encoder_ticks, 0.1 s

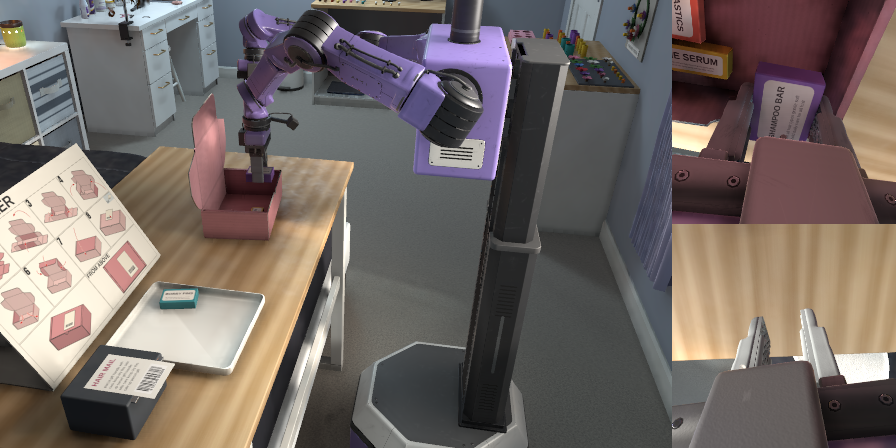R joints 73 42 119 78 -52 -119 -24, 588 -228 199, -2 27 -96, 99 12 2, 30. L joints 116 -9 39 74 -22 -63 76, 523 -27 94, 0 0 -100, 11 -99 0, 50. Torso joints 763. Base. Camera 90 1316 750, 15 -85 -50, -98 -18 1
2884,2531,3400,2932,1462,690,1774,30,3368,1950,2489,2890,1792,1333,2909,50,763,0,0,2048

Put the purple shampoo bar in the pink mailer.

2884,2532,3400,2932,1462,690,1774,30,3274,1919,2447,2833,1761,1392,2883,46,763,0,0,2048
